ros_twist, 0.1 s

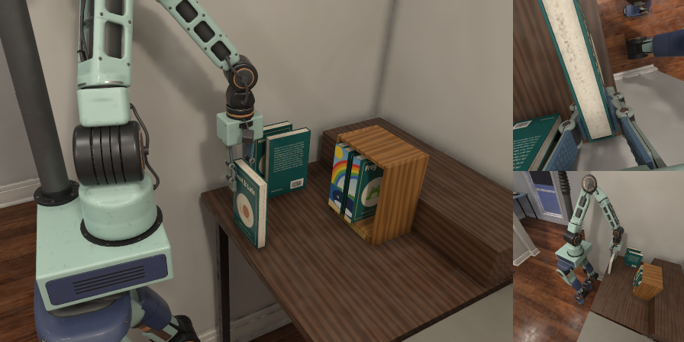R 330 176 135, 0 1 -100, -99 -13 0, 25. Base. Camera 5 -720 752, 32 79 -53, 93 -37 2

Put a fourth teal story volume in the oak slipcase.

twist: {linear: {x: 0.041, y: -0.052, z: 0.053}, angular: {x: 0.01, y: 0.01, z: 0.44}}
gripper: {position: 0.000}
cmd_vel: {linear: {x: 0.000, y: 0.000}, angular: {z: 0.00}}
